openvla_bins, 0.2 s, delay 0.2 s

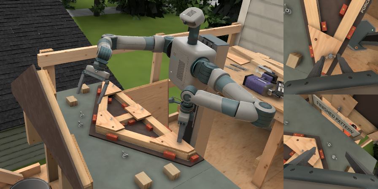R -298 13 1579, -36 92 16, -89 -39 22, 128. L 205 223 1481, -9 87 49, 32 -44 84, 54. Base. Camera 977, 9 -87 -49

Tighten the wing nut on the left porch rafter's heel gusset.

129 128 128 128 128 128 254 121 136 113 129 125 127 107 128 128 128
